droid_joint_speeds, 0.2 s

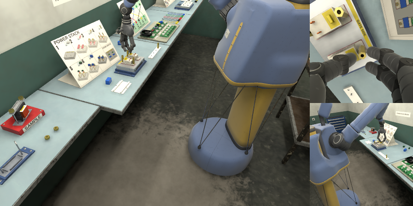R joints 133 25 -143 106 -50 29 -141, 768 -207 929, -1 0 -100, 56 -83 0, 16, tips 0 -20 177, 15 19 178, -15 19 178. Torso joints 562. Base. Camera 751 1184 1579, -10 -77 -63, -99 11 3

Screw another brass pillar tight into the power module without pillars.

[-0.06, 0.07, 0.13, -0.02, -0.15, -0.03, 0.07, 0.96, 0.000, 0.012, 0.000, 0.000, -0.015, -0.002, 0.000, -0.010, 0.000, -0.007, 0.000, 0.000, 0.00]
